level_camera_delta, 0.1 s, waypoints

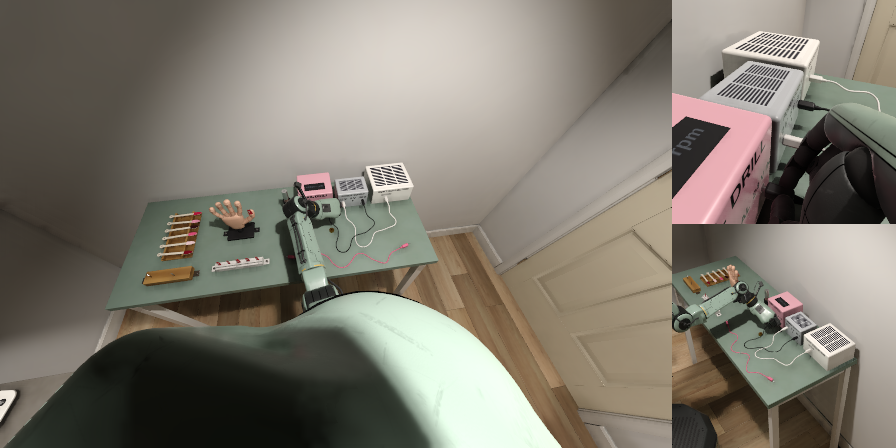R -35 798 624, -7 87 49, 99 0 14, 0, tips 23 41 128, 25 67 131, 8 54 75, -14 52 67. Base. Head 25 56. Camera 834, 0 83 56, 100 0 0

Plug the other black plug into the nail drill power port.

R496500509501501500499t503520490i504480486m500501500r500500500 B500500500 E496499
